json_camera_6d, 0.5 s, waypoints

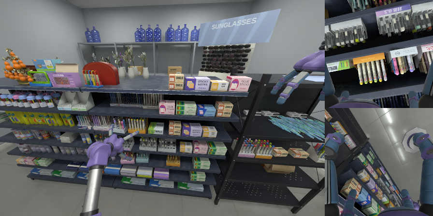R 586 -39 450, 0 90 43, -99 7 -15, 195, tips 0 -110 179, 109 0 179, 0 109 179, -109 0 179. L -298 249 800, 5 12 99, -86 51 -2, 195, tips 0 137 159, 138 0 162, 0 -138 162, -138 0 162. Camera 1562, 0 -90 -43
{"right": {"position": [0.586, -0.039, 0.450], "rotation": [0.164, 0.421, -0.892, -0.986, 0.073, -0.147], "gripper": 0.195, "thumb": [0.000, -0.110, 0.179], "index": [0.109, 0.000, 0.179], "middle": [0.000, 0.109, 0.179], "ring": [-0.109, 0.000, 0.179]}, "left": {"position": [-0.298, 0.249, 0.800], "rotation": [0.509, 0.851, -0.127, -0.859, 0.511, -0.019], "gripper": 0.195, "thumb": [0.000, 0.137, 0.159], "index": [0.138, 0.000, 0.162], "middle": [0.000, -0.138, 0.162], "ring": [-0.138, 0.000, 0.162]}}

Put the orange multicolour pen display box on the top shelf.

{"right": {"position": [0.586, -0.039, 0.450], "rotation": [0.164, 0.423, -0.891, -0.986, 0.070, -0.148], "gripper": 0.195, "thumb": [0.000, -0.110, 0.179], "index": [0.109, 0.000, 0.179], "middle": [0.000, 0.109, 0.179], "ring": [-0.109, 0.000, 0.179]}, "left": {"position": [-0.243, 0.258, 0.866], "rotation": [0.620, 0.713, -0.326, -0.782, 0.596, -0.184], "gripper": 0.195, "thumb": [0.000, 0.138, 0.159], "index": [0.138, 0.000, 0.162], "middle": [0.000, -0.138, 0.162], "ring": [-0.138, 0.000, 0.162]}}
